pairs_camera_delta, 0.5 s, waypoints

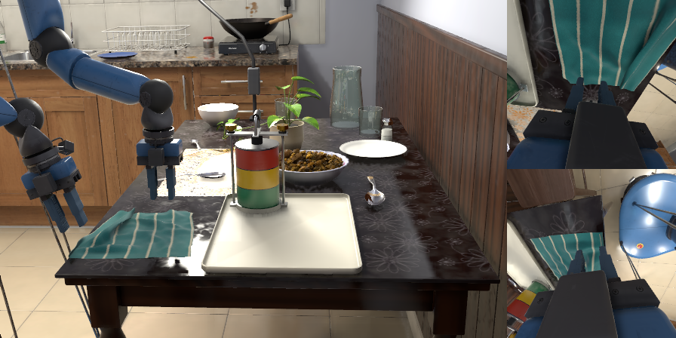R -360 105 1237, 34 90 26, -94 31 15, 30. L -207 55 1425, 2 96 29, -100 0 8, 30. Base. Camera 525, -3 -96 -29

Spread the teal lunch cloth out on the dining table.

R: position x=+114 y=+6 z=-4 rotation rx=-0.1 ry=-5.8 rz=+7.7 | L: position x=+54 y=+3 z=+2 rotation rx=+0.2 ry=-7.5 rz=-2.9 | base forward=+0 left=+0 turn_left=+0.0
